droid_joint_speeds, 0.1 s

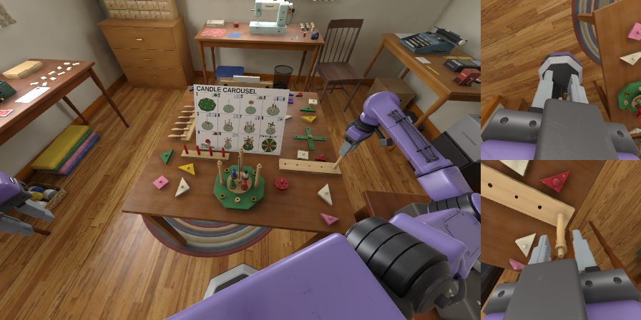R joints 149 109 42 95 -61 -125 29, 374 -600 899, 0 0 -100, 12 -99 0, 38. L joints 131 78 69 120 61 128 -154, 403 329 1050, 0 0 -100, 50 -87 0, 27. Torso joints 716. Base. Camera 119 -29 1424, 56 -24 -79, -39 -92 0

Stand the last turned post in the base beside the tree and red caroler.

[0.01, -0.01, -0.03, -0.02, -0.02, 0.04, -0.03, 0.60, 0.00, 0.00, 0.00, 0.00, 0.00, 0.00, 0.00, 0.71, 0.000, 0.000, 0.000, 0.00]
